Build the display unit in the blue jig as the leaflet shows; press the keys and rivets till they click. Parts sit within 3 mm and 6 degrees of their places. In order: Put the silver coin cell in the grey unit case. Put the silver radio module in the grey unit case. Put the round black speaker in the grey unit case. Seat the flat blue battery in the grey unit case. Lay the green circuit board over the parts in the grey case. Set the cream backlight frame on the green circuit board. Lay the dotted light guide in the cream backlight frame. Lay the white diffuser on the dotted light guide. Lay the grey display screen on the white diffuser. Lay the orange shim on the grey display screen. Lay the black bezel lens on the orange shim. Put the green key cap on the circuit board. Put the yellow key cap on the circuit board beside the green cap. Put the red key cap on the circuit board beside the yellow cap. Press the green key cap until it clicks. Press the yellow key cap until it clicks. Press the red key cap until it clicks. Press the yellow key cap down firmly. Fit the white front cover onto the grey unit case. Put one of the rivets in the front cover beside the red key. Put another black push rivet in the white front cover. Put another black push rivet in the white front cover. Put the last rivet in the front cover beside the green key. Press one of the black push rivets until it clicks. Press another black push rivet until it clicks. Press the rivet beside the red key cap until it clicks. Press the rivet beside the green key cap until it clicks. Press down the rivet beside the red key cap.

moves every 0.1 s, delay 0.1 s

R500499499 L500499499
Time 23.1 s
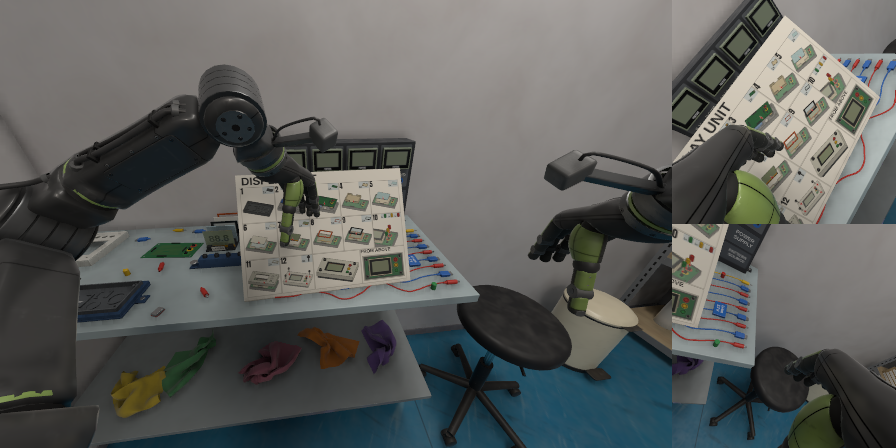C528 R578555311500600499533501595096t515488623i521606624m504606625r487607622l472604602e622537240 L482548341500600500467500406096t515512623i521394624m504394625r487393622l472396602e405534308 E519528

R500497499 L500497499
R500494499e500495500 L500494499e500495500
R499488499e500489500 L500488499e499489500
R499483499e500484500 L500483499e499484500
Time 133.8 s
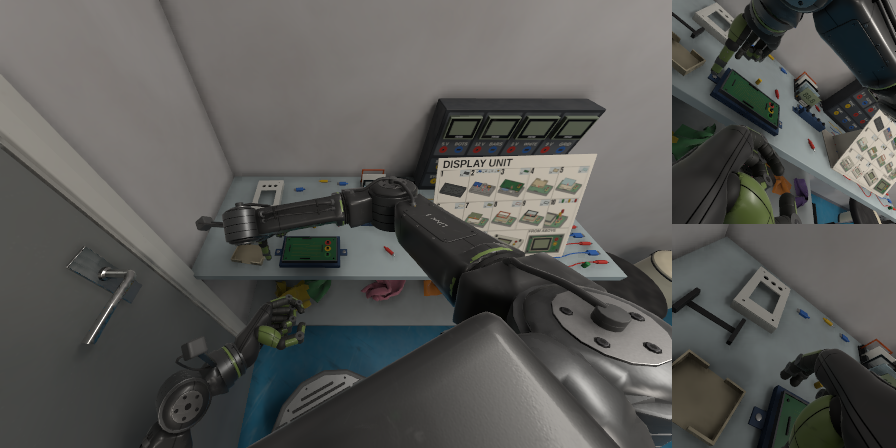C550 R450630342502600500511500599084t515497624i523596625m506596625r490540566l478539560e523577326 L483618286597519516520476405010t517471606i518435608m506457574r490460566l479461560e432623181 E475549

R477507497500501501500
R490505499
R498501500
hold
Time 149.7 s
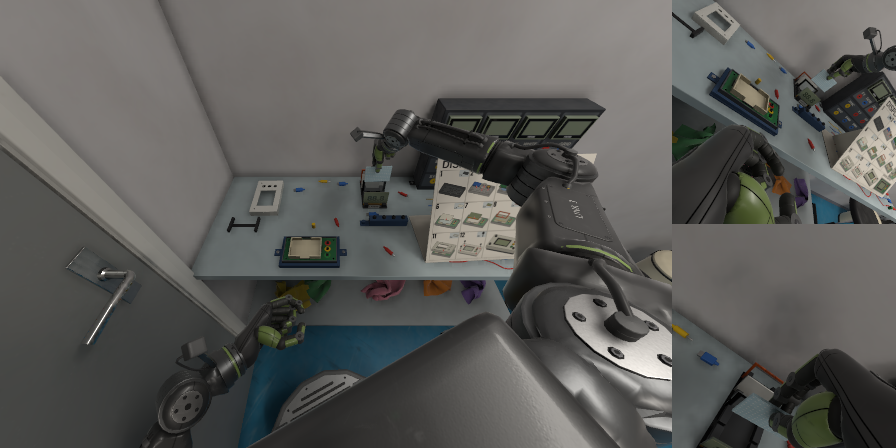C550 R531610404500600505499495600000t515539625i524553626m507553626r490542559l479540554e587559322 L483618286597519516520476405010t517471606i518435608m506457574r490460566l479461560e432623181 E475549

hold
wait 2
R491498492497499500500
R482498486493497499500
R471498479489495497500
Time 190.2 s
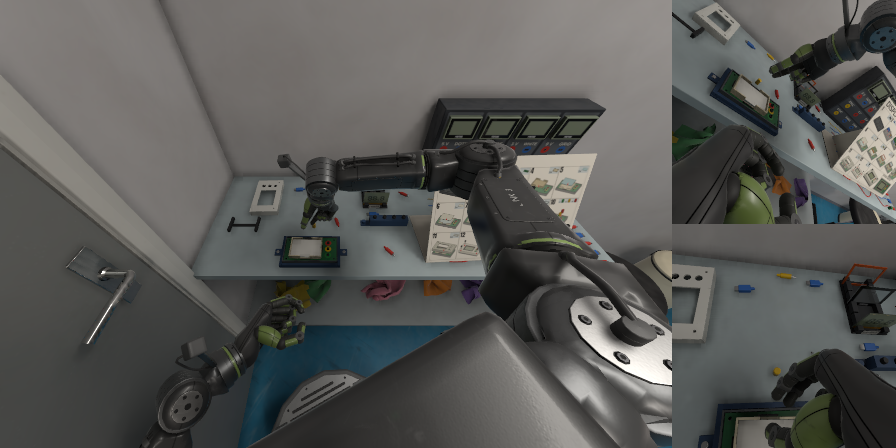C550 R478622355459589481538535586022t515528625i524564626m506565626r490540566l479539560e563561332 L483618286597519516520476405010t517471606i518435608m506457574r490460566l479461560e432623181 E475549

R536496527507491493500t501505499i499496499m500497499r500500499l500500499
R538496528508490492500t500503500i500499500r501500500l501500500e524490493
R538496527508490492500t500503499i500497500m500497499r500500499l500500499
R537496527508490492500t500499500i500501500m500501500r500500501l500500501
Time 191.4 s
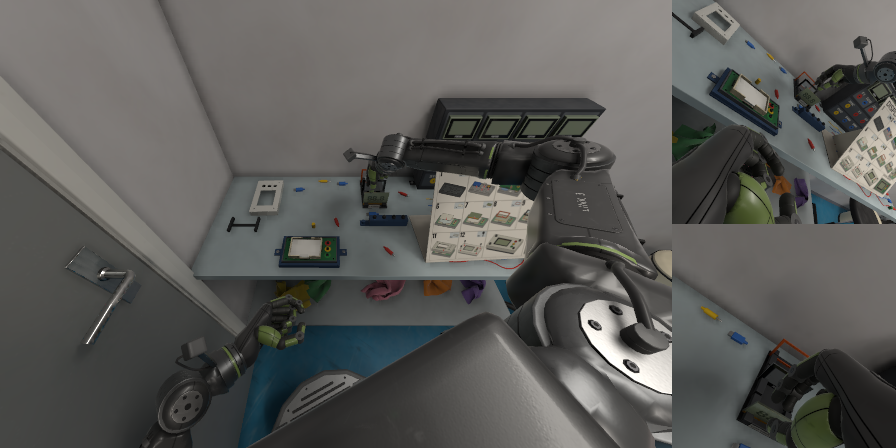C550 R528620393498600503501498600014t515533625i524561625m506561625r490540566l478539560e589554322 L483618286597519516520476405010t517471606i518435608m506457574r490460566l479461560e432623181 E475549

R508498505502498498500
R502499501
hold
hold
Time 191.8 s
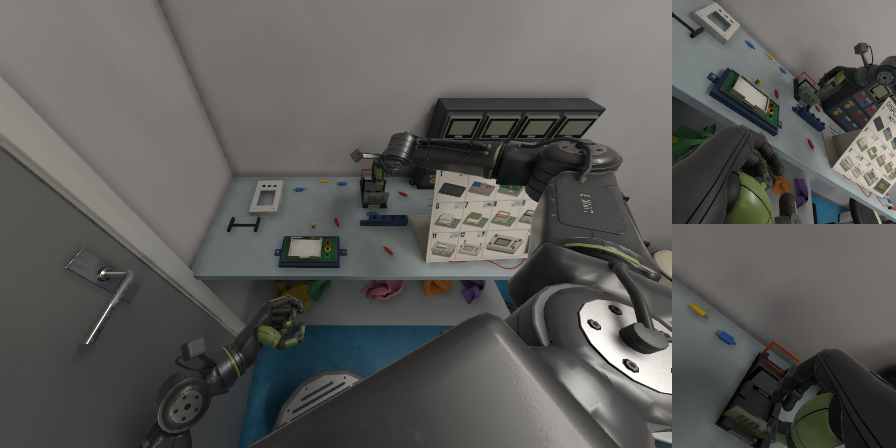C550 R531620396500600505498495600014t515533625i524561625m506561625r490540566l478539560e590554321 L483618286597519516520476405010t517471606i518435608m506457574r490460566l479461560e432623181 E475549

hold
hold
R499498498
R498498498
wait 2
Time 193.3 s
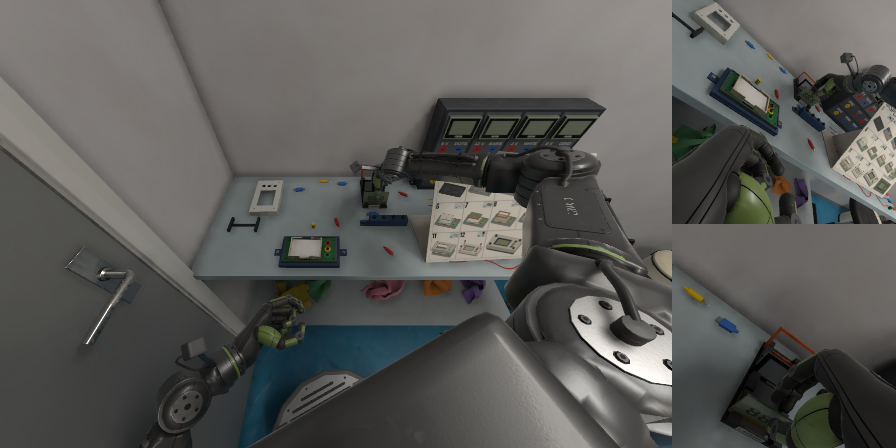C550 R532630397500600505502495600014t515533625i524561625m506561625r490540566l478539560e588558322 L483618286597519516520476405010t517471606i518435608m506457574r490460566l479461560e432623181 E475549

hold
Rt500507499i500495500m500496500
hold
Ri500495500m500496500
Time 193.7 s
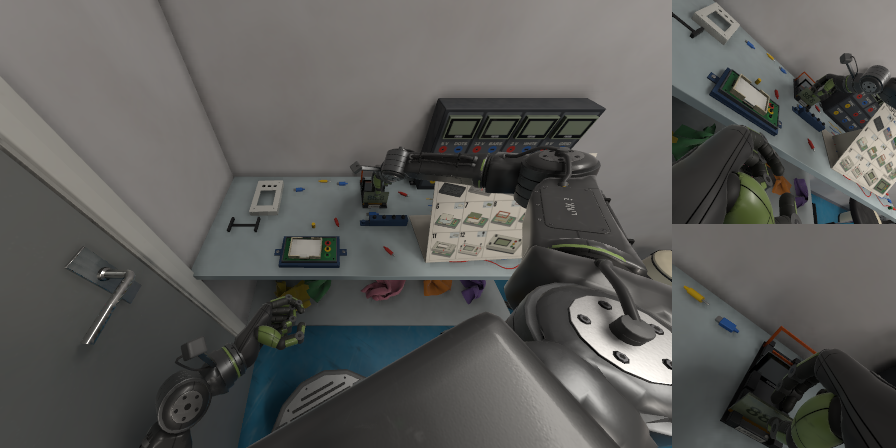C550 R532630397500600505502495600006t515537624i524558625m506558625r490540566l478539560e588558322 L483618286597519516520476405010t517471606i518435608m506457574r490460566l479461560e432623181 E475549

Rt500504500i500495500m500496500
Ri500495500m500496500
Rt500498500i500495500m500496500
Rt500501499i500498499m500500499
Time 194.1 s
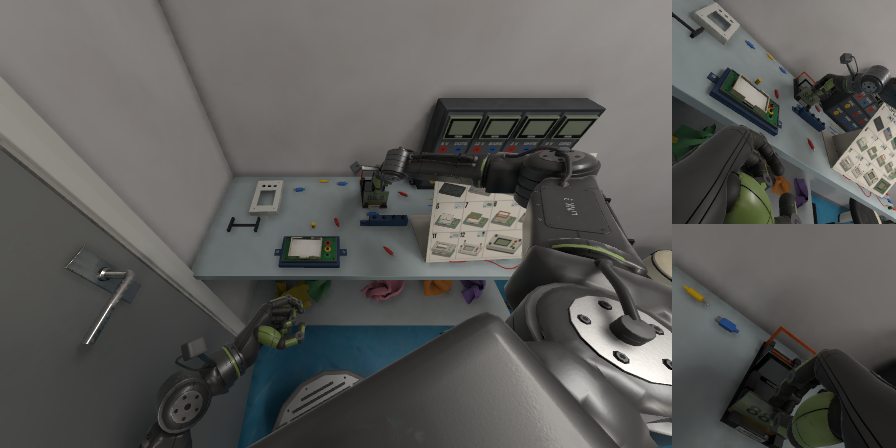C550 R532630397500600505502495600001t515538625i524554626m506555625r490540566l478539560e588558322 L483618286597519516520476405010t517471606i518435608m506457574r490460566l479461560e432623181 E475549

Rt501507498i499498499m500499499r500500499l501500498
Rt501510497m500498499r500500497
Ri499498499m500498499l501500497
R499498499t500507498i499496499m500497499r500500497l501500497
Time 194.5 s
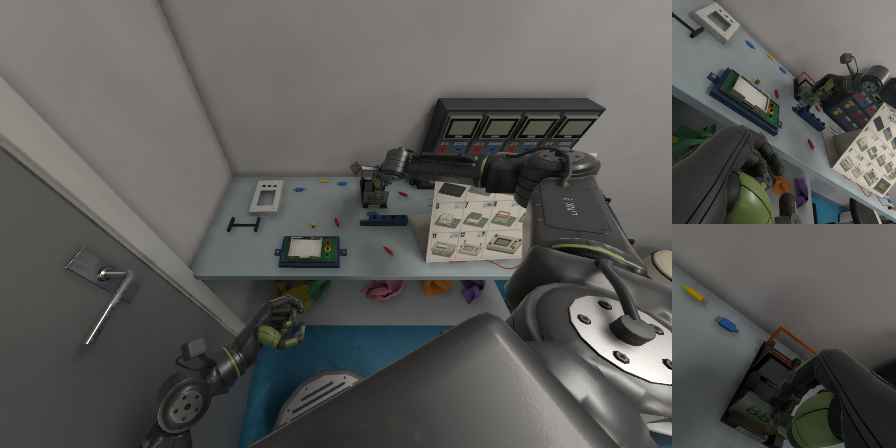C550 R532630397500600505502495600000t515540624i524554626m506555625r490540564l479539558e588558322 L483618286597519516520476405010t517471606i518435608m506457574r490460566l479461560e432623181 E475549

R499495499i499496498r500500497
R499491499r500500497l500500498e501494500
R500486499r500500497l500500498
R500483499
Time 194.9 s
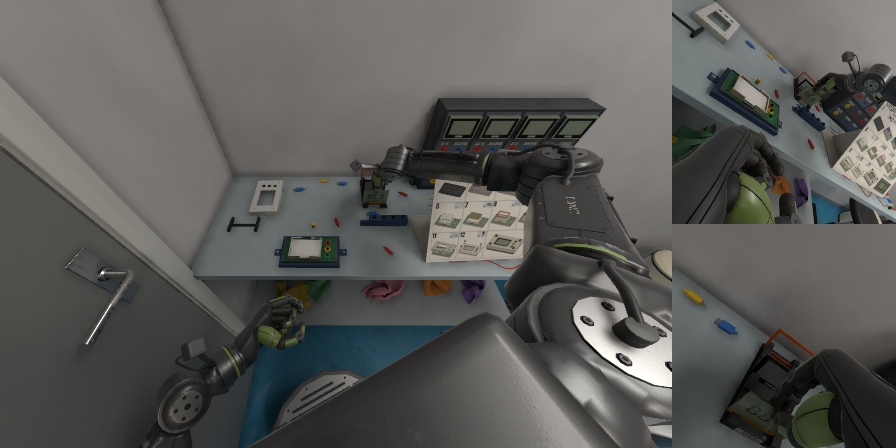C550 R532628397500600505502495600000t515540624i524554625m507555625r490540561l479539555e588557322 L483618286597519516520476405010t517471606i518435608m506457574r490460566l479461560e432623181 E475549

R500478499r500501498l500501498
R499474498
R499472499
R499472499t501506498m499496498r499501499l500501499
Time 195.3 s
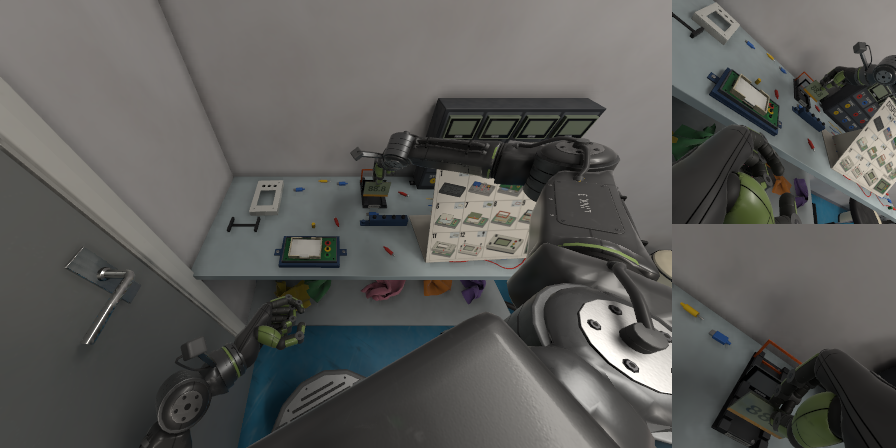C550 R532618397500600505502495600000t515540624i523554625m507555625r490541559l479540553e590554321 L483618286597519516520476405010t517471606i518435608m506457574r490460566l479461560e431623181 E475549

R499475499
R500480499
R500489499
hold
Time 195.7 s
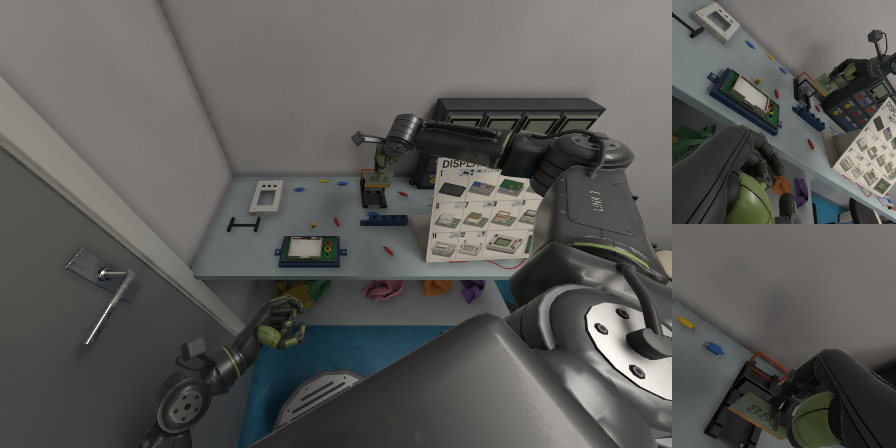C550 R532609397500600505502495600000t515540624i523554625m506554625r490541558l478541552e591551320 L483618286597519516520476405010t517471606i518435608m506457574r490460566l479461560e432623181 E475549

R499498499
hold
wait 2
R491499494497499499500
R482499488494497498500e490495507
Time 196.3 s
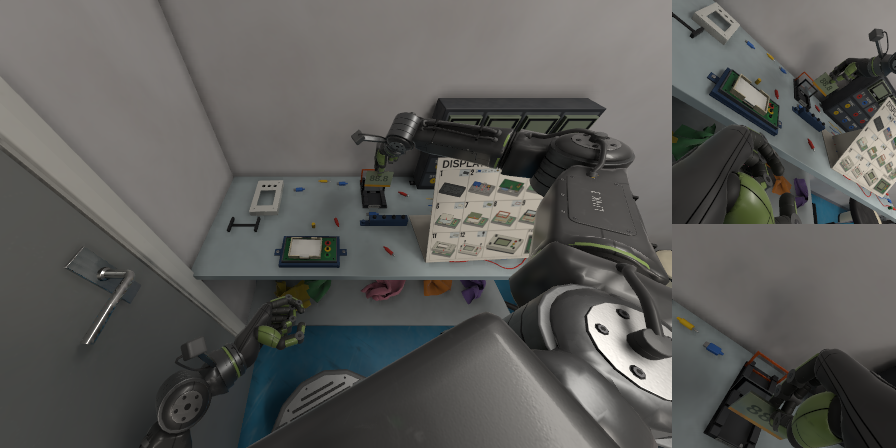C550 R532609396500600504502496600000t515540624i523554625m506554625r490541558l478541552e591551320 L483618286597519516520476405010t517471606i518435608m506457574r490460566l479461560e431623181 E475549

R472498482490495497500e484493511
R466499478487493497500e478494513 Le500500500
R463500475485492497500e472496515
R461499474484492496500e470495514
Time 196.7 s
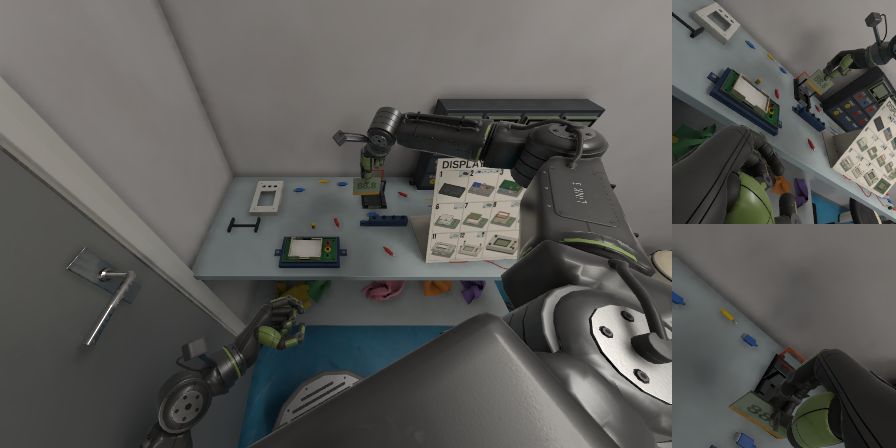C550 R517609386506599485492516598000t515540624i523554625m506554625r490541558l478541552e581549326 L483618286597519516520476405010t517471606i518435608m506457574r490460566l479461560e431623181 E475549

R461499474484492496500
R461499475485492496500i500497499r500501499
R461500475485492496500
R461500474485492496500
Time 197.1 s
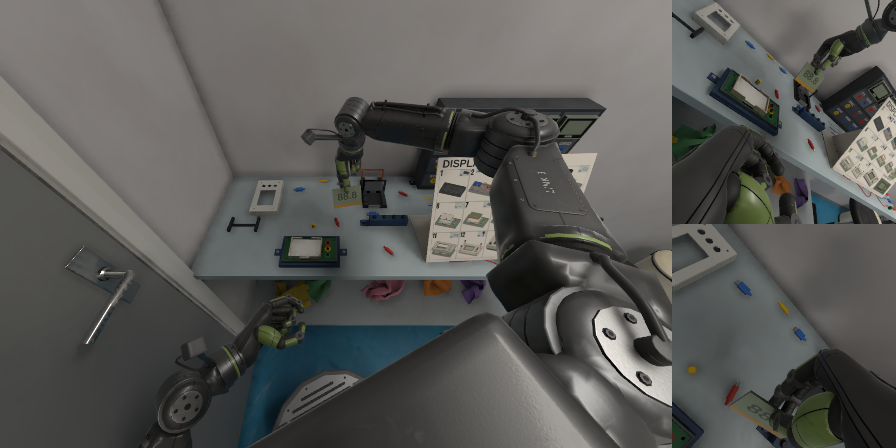C550 R500609374515592463482539590000t515540624i524554625m506554625r490542557l478541552e565548332 L483618286597519516520476405010t517471606i518435608m506457574r490460566l479461560e432623181 E475549

R461500474485493496500
R460501474485493497500
R461501474485492497500e453504504
R462502474485492496500e451504500
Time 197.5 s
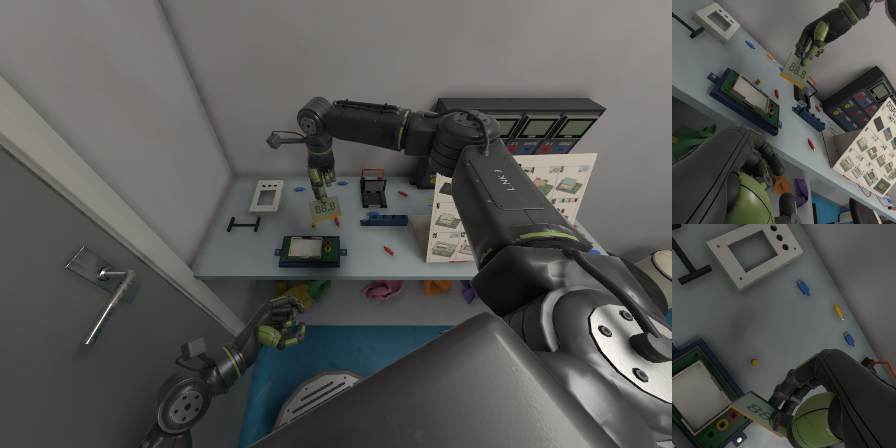C550 R484610362526580445475560576000t515540624i524554625m506554625r490542557l478541552e546550334 L483618286597519516520476405010t517471606i518435608m506457574r490460566l479461560e432623181 E475549

R466510477487493497500e455509497
R471520480490495498500
R481526486495497499500
R490530492498499499500
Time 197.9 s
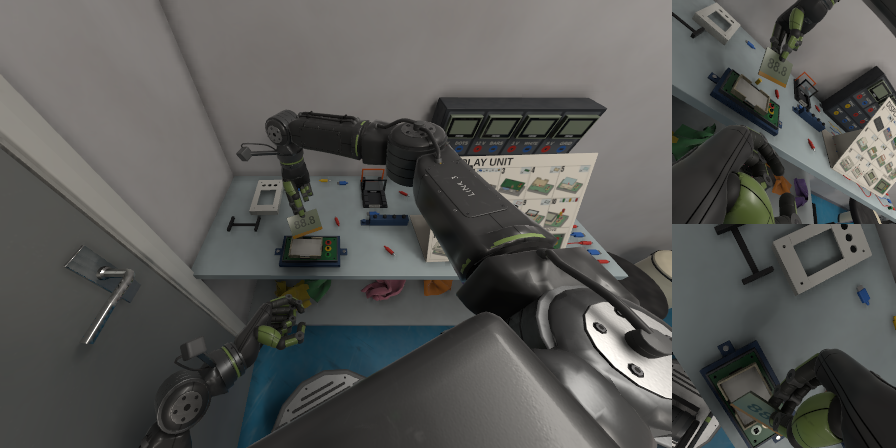C550 R472615354533570436472572564000t515540624i524554625m506554625r490542557l478541552e532553333 L483617286597519516520476405010t517471606i518435608m506457574r490460566l479461560e432623181 E475549

R496528496
R497522497
R499511498
hold
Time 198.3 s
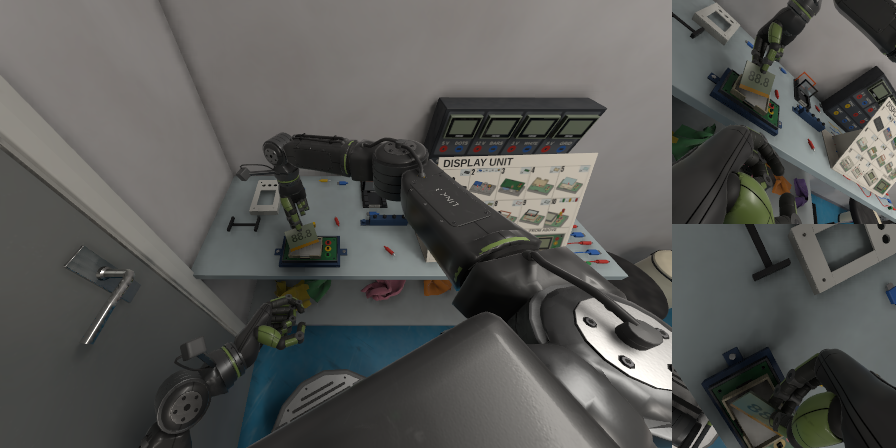C550 R470626352534568436472573563000t515540624i524554625m506554625r490542557l478541552e527560331 L483617286597519516520476405010t517471606i518435608m506457574r490460566l479461560e432623181 E475549

R500499499
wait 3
R501499500
R502499500
hold
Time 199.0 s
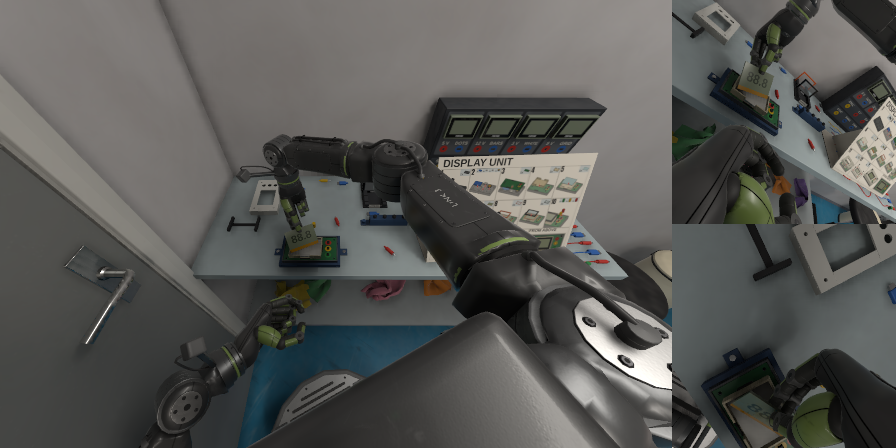C550 R470627352534569436472572563000t515540624i524554625m506554625r490542557l478541552e527560331 L483617286597519516520476405010t517471606i518435608m506457574r490460566l479461560e432623181 E475549

hold
hold
R501500500496501500500
R501502501493502499500
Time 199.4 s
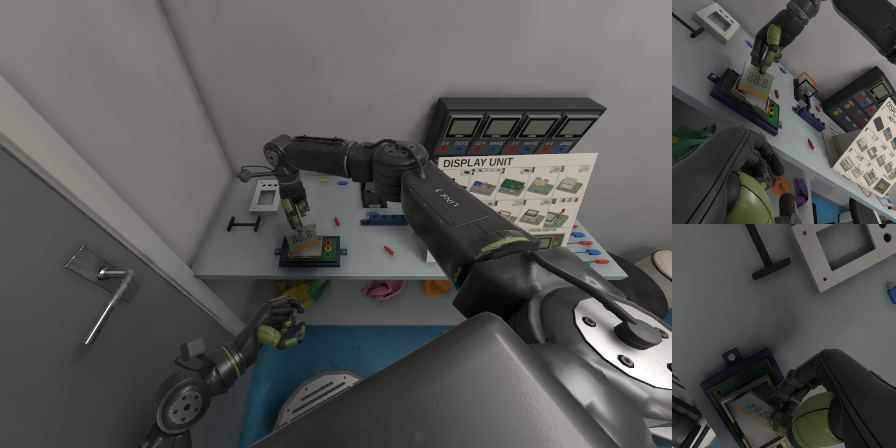C550 R470627352534567434473574562000t515540624i524554625m506554625r490542557l478541552e526561331 L483617286597519516520476405010t517471606i518435608m506457574r490460566l479461560e432623181 E475549

R501504502492503498500
R502504502492503498500
R502504499495503499500
R503503497499505500500
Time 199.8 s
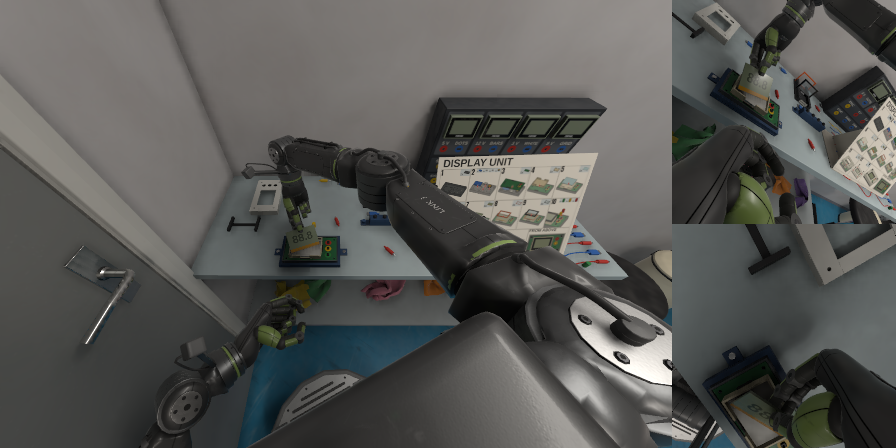C550 R470629353532559426477581554000t515540624i524554625m506554625r490542557l478541552e519564328 L483617286597519516520476405010t517471606i518435608m506457574r490460566l479461560e432623181 E475549

R506502495500510500500
R509500493500514500500
R509499493500517501500e531497508
R509498492500518501500
